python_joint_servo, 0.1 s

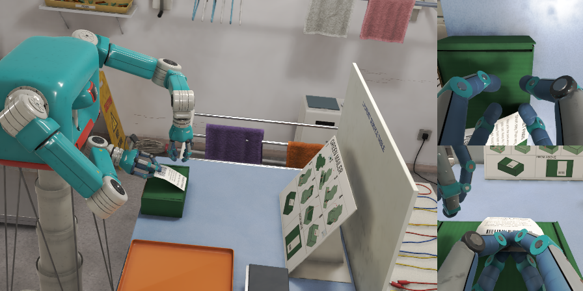R joints 47 14 -94 118 -32 -114 -132, 366 -30 122, 97 0 -26, -18 -72 -67, 1, tips 0 -7 122, 6 0 124, 0 7 123, -7 0 123. L joints 69 26 -63 94 -107 97 122, 429 59 132, 0 2 -100, 70 71 1, 30, tips 0 22 123, 22 0 123, 0 -21 123, -21 0 123. Torso joints 561. Base. Camera 574 -1538 1087, -1 87 -49, 99 6 9
right.servo_j([0.815, 0.248, -1.635, 2.054, -0.565, -1.992, -2.304])
right.gripper.move(0.001)
right.move_thumb(0.000, -0.007, 0.122)
right.move_index(0.006, 0.000, 0.124)
right.move_middle(0.000, 0.007, 0.123)
right.move_ring(-0.007, 0.000, 0.123)
left.servo_j([1.204, 0.454, -1.104, 1.641, -1.875, 1.698, 2.131])
left.gripper.move(0.030)
left.move_thumb(0.000, 0.022, 0.123)
left.move_index(0.022, 0.000, 0.123)
left.move_middle(0.000, -0.021, 0.123)
left.move_ring(-0.021, 0.000, 0.123)
torso.move(0.561)
base.move(0.000, 0.000, 0.000)

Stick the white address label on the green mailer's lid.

right.servo_j([0.806, 0.248, -1.634, 2.051, -0.574, -1.988, -2.307])
right.gripper.move(0.000)
right.move_thumb(0.000, 0.001, 0.117)
right.move_index(-0.014, 0.001, 0.110)
right.move_middle(-0.003, -0.004, 0.116)
right.move_ring(0.005, 0.001, 0.116)
left.servo_j([1.207, 0.441, -1.106, 1.630, -1.877, 1.697, 2.134])
left.move_index(0.022, 0.000, 0.124)
left.move_middle(0.000, -0.022, 0.124)
left.move_ring(-0.022, 0.000, 0.123)
